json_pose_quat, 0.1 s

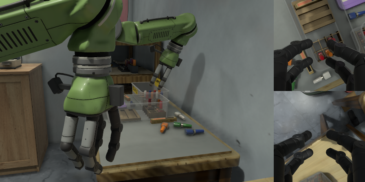R 389 -58 134, 0 0 -100, 17 99 0, 24, tips 18 -20 147, 18 20 147, -18 20 146, -18 -20 146. L 422 494 162, -41 4 -91, -3 100 6, 23, tips 18 19 147, 18 -20 147, -18 -20 147, -18 20 147. Base. Camera 533 -370 337, -21 95 -23, 97 22 1
{"right": {"position": [0.389, -0.058, 0.134], "rotation": [0.002, -0.084, -0.996, 0.000], "gripper": 0.024, "thumb": [0.018, -0.020, 0.147], "index": [0.018, 0.020, 0.147], "middle": [-0.018, 0.020, 0.146], "ring": [-0.018, -0.020, 0.146]}, "left": {"position": [0.422, 0.494, 0.162], "rotation": [0.209, 0.022, -0.977, -0.026], "gripper": 0.023, "thumb": [0.018, 0.019, 0.147], "index": [0.018, -0.020, 0.147], "middle": [-0.018, -0.020, 0.147], "ring": [-0.018, 0.020, 0.147]}, "base": [0.000, 0.000, 0.000]}

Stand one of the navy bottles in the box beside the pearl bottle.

{"left": {"position": [0.442, 0.475, 0.160], "rotation": [0.206, 0.211, -0.955, 0.019], "thumb": [0.018, 0.020, 0.147]}}
